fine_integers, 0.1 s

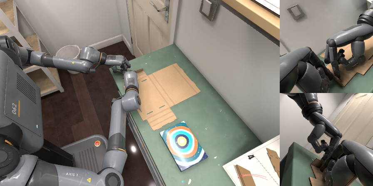R 513 170 13, 20 61 -76, 24 72 64, 0, tips 24 44 81, 24 48 124, 6 44 75, -13 40 67. L 508 201 25, 38 -24 -89, -87 23 -43, 0, tips 23 -44 81, 23 -44 123, 6 -44 75, -13 -40 67. Base. Camera 401 -412 756, 14 53 -84, 93 -36 -6
51303,16969,1263,4587,28169,10305,0,2384,4416,8054,2354,4779,12378,560,4394,7470,-1310,4026,6680,50822,20111,2526,-17443,23247,-6439,0,2300,-4368,8075,2326,-4448,12279,560,-4361,7491,-1310,-4034,6723,0,0,0

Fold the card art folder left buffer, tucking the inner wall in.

51305,17154,-480,4657,28310,9956,0,2402,4461,8110,2355,4688,12383,560,4397,7476,-1305,4024,6729,50980,19781,2517,-17401,23306,-6474,0,2306,-4423,8077,2326,-5048,12479,560,-4342,7506,-1294,-3993,6792,6,0,5
